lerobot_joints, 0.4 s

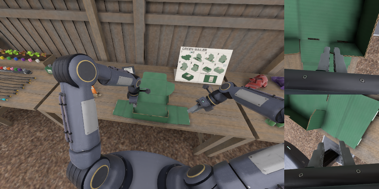R joints 50 36 45 96 -12 67 -27, 432 -246 126, -12 56 -82, 37 -74 -56, 30. L joints -16 40 -4 99 -22 51 -61, 464 119 76, -4 0 -100, -100 0 4, 8. Torso joints 490. Base. Head 8 50. Camera 47 9 700, 64 9 -77, 14 -99 0
{"right_j1.pos": 50.2, "right_j2.pos": 35.6, "right_j3.pos": 44.7, "right_j4.pos": 95.6, "right_j5.pos": -12.1, "right_j6.pos": 67.4, "right_j7.pos": -26.6, "right_grip.pos": 27, "left_j1.pos": -16.0, "left_j2.pos": 40.0, "left_j3.pos": -3.9, "left_j4.pos": 98.5, "left_j5.pos": -21.7, "left_j6.pos": 50.7, "left_j7.pos": -61.3, "left_grip.pos": 7, "t1.pos": 490.5, "forward.pos": 0.0, "left.pos": 0.0, "turn_left.pos": 0.0, "pan.pos": 7.9, "tilt.pos": 50.0}

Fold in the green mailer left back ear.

{"right_j1.pos": 33.6, "right_j2.pos": 32.3, "right_j3.pos": 46.7, "right_j4.pos": 103.7, "right_j5.pos": -23.4, "right_j6.pos": 64.2, "right_j7.pos": -25.7, "right_grip.pos": 27, "left_j1.pos": -15.7, "left_j2.pos": 40.7, "left_j3.pos": -4.1, "left_j4.pos": 99.1, "left_j5.pos": -22.2, "left_j6.pos": 48.7, "left_j7.pos": -61.1, "left_grip.pos": 8, "t1.pos": 489.7, "forward.pos": 0.0, "left.pos": 0.0, "turn_left.pos": 0.0, "pan.pos": 7.8, "tilt.pos": 50.0}
